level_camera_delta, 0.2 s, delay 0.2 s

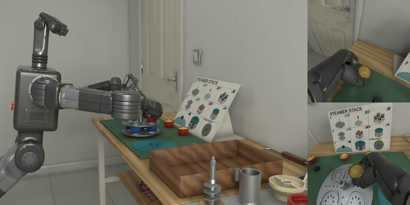R -9 338 1556, -9 72 68, 99 0 14, 33, tips 15 14 124, 14 78 125, 6 45 63, -10 43 56, -22 42 51. L -50 357 1955, 63 72 -29, -41 0 -91, 43, tips 15 -7 124, 15 -87 125, 6 -43 74, -10 -40 66, -21 -39 59. Base. Camera 443, 0 17 99, 100 0 0

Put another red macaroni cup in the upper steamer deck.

R500501502500500500486t500513499i502485498m500500500r500500500l500500500 L519535492500499500499t500498500i500502500m500500500l499500499 B500500500
